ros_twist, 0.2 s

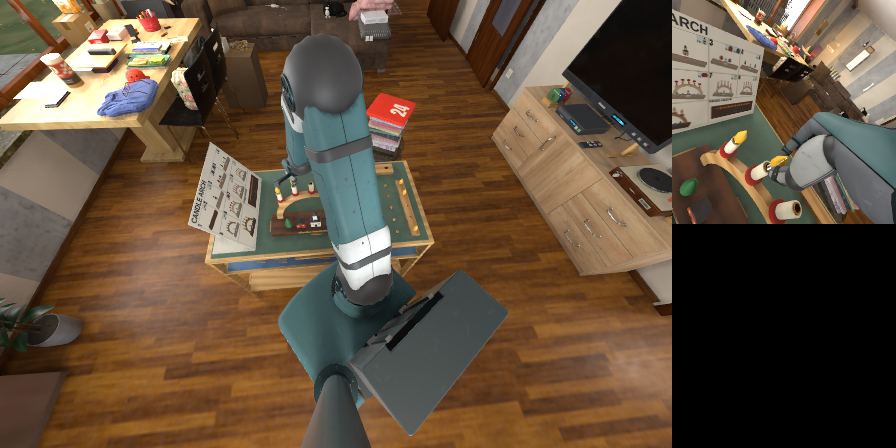R 534 -101 1047, 4 -1 -100, 97 -24 4, 4, tips 15 34 124, 16 60 125, 6 45 63. Base. Camera -9 131 1709, 38 -31 -87, -63 -77 0

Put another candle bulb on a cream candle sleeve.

twist: {linear: {x: -0.002, y: 0.001, z: -0.014}, angular: {x: 0.03, y: 0.04, z: 0.00}}
gripper: {position: 0.000}
thumb: {thumb_x: 0.000, thumb_y: 0.000, thumb_z: 0.000}
index: {index_x: 0.000, index_y: 0.000, index_z: 0.000}
middle: {middle_x: 0.000, middle_y: 0.000, middle_z: 0.000}
cmd_vel: {linear: {x: 0.000, y: 0.000}, angular: {z: 0.00}}
